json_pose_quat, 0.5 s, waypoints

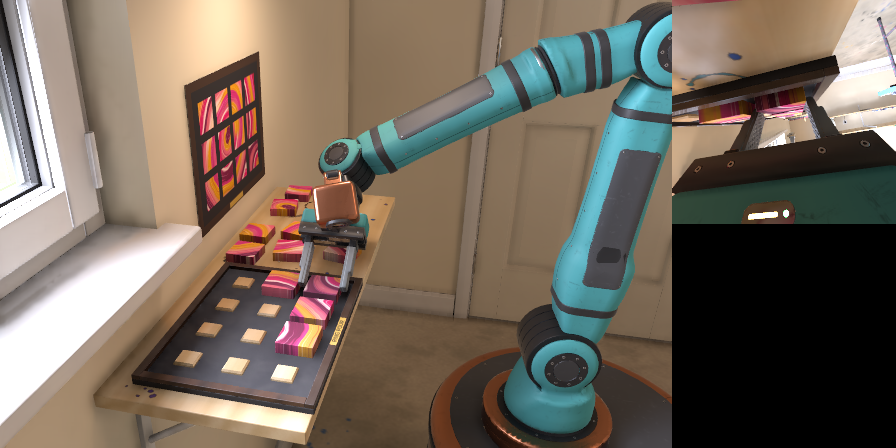R 524 141 872, 17 78 -60, -98 22 0, 58. Camera 495 991 1372, 1 -91 -42, -100 -1 0
{"arm": {"position": [0.524, 0.141, 0.872], "rotation": [0.347, -0.559, 0.698, 0.282], "gripper": 0.058}}

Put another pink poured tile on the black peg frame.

{"arm": {"position": [0.517, 0.111, 0.913], "rotation": [0.356, -0.546, 0.708, 0.272], "gripper": 0.074}}
